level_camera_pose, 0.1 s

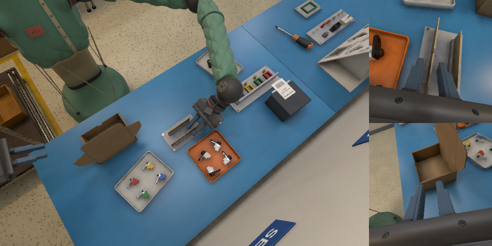R -421 639 150, 77 50 40, 47 0 -88, 20. L 51 751 264, -57 71 -42, -60 0 80, 24. Base. Camera 1692, 3 93 36, 100 -3 0
R395660288577550540547500412020 L513688316443571458440500580024 B500500500

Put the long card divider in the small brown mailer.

R395660287577550540547500412020 L513688316444571457439500579000
